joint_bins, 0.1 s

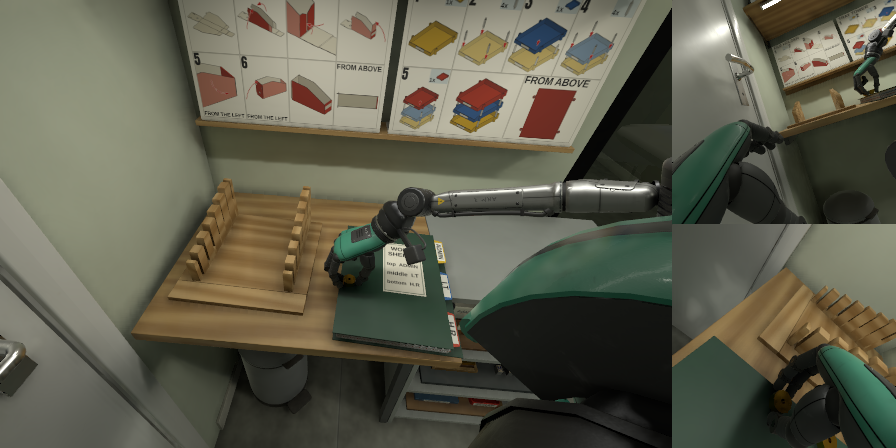R joints 62 91 -84 111 -69 36 130, 392 -341 863, 0 0 -100, 62 78 0, 22, tips 15 27 124, 24 66 125, 5 64 124, -10 42 56, -22 42 51. L joints -48 14 15 105 134 -62 -110, 218 199 780, 44 -68 -59, -62 25 -75, 96, tips 15 12 123, 21 -106 124, 4 -106 125, -13 -107 122, -28 -104 102. Torso joints 289. Base. Head -38 36. Camera 103 -53 1354, 59 -49 -64, -61 -79 5

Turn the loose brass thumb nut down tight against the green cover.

130 115 132 111 138 160 87 81 128 128 128 128 128 128 128 130 129 128 128 130 129 126 130 128 128 128 128 128 128 128 255 128 128 128 128 128 128 128 128 128 128 128 128 128 128 128 128 128 128 128 128 128
